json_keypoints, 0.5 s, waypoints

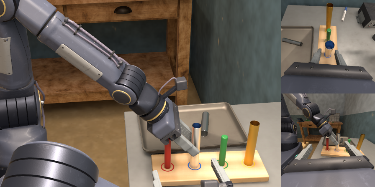R 454 -86 145, -8 99 -7, 99 8 10, 110. L 498 62 93, 66 -6 -75, -9 -100 -1, 45. Camera 336 -625 671, 5 85 -53, 100 -8 -3
{"right": {"points": [463.2, -205.4, 153.3, 389.7, -91.4, 138.3, 518.6, -80.7, 151.7]}, "left": {"points": [418.5, 68.7, 182.4, 494.8, 29.6, 92.4, 500.8, 94.2, 92.8]}}

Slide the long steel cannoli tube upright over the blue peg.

{"right": {"points": [463.3, -205.5, 153.4, 389.8, -91.5, 138.2, 518.6, -80.7, 151.7]}, "left": {"points": [377.3, 73.6, 244.8, 452.9, 33.2, 154.8, 459.4, 97.7, 154.6]}}
